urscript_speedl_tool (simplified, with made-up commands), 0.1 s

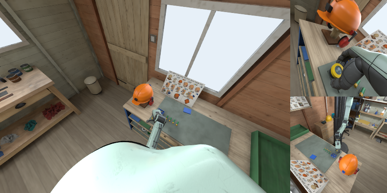R 96 921 443, 0 100 0, 0 0 100, 60, tips 20 16 149, 31 96 150, 8 96 150, -13 48 80. Base. Head -36 52. Camera 980, 0 78 62, 100 0 0

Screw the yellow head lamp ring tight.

speedl(in_tool([0.000, 0.000, 0.000, -0.01, -0.03, -0.98]), a=5)
rq_move(120)
set_thumb([0.000, 0.000, 0.000])
set_index([0.000, 0.000, 0.000])
set_middle([0.000, 0.000, 0.000])
set_ring([0.000, 0.000, 0.000])
set_base([0.000, 0.000, 0.00])
set_head([0.00, 0.00])
